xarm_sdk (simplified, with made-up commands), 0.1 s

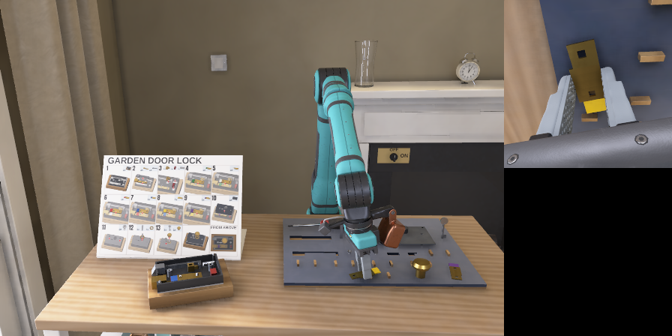R 727 57 32, 0 16 -99, -98 -21 -3, 27. Camera 1789 -126 681, -94 -9 -33, -8 100 -3
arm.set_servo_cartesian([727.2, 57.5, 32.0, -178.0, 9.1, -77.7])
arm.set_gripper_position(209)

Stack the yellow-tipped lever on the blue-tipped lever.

arm.set_servo_cartesian([727.1, 57.4, 37.7, -178.1, 9.1, -78.2])
arm.set_gripper_position(0)
